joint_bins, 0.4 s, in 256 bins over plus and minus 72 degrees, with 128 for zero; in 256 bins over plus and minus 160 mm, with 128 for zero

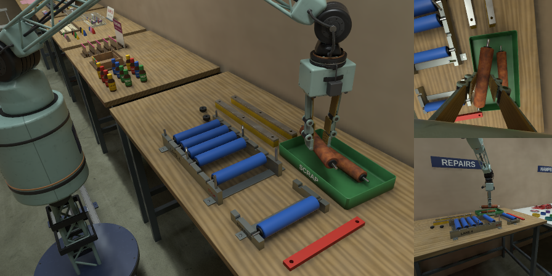R joints 44 58 66 0 57 -114, 737 -684 128, -2 1 -100, 94 -34 -2, 39. Torso joints 244. Base. Camera 71 -1301 715, 37 76 -54, 86 -49 -10

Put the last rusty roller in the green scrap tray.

128 134 120 128 130 105 2 128 128 128 128
